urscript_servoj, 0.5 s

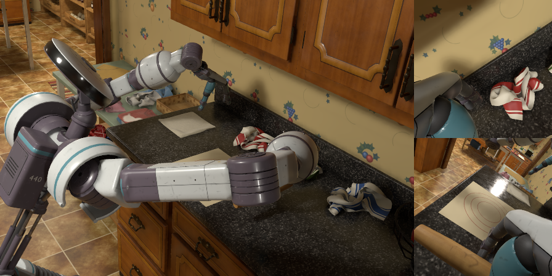R joints -14 121 36 101 146 -58 -75, 662 -317 1003, 0 -1 -100, 3 100 -1, 32, tips 21 32 153, 30 84 154, 6 83 154. L joints 107 40 -52 102 54 -98 47, 813 170 1109, 0 0 -100, -100 0 0, 119, tips 22 14 152, 30 -130 154, 6 -130 154. Torso joints 380. Base. Camera -399 -1274 1957, 56 68 -47, 79 -61 6
servoj([-0.2522, 2.1152, 0.6260, 1.7713, 2.5479, -1.0106, -1.3137]) # right
rq_move(187) # right
set_thumb([0.021, 0.032, 0.153]) # right
set_index([0.030, 0.084, 0.154]) # right
set_middle([0.006, 0.083, 0.154]) # right
servoj([1.8706, 0.6898, -0.8997, 1.7866, 0.9397, -1.7048, 0.8229]) # left
rq_move(0) # left
set_thumb([0.022, 0.014, 0.152]) # left
set_index([0.030, -0.130, 0.154]) # left
set_middle([0.006, -0.130, 0.154]) # left
set_torso([0.380])
set_base([0.000, 0.000, 0.0000])

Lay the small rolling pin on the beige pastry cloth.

servoj([-0.3524, 2.2433, 0.7522, 1.8520, 2.5233, -0.8501, -1.1468]) # right
rq_move(219) # right
set_thumb([0.023, 0.048, 0.149]) # right
set_index([0.030, 0.073, 0.151]) # right
set_middle([0.006, 0.077, 0.153]) # right
servoj([1.8709, 0.6906, -0.8985, 1.7877, 0.9404, -1.7045, 0.8232]) # left
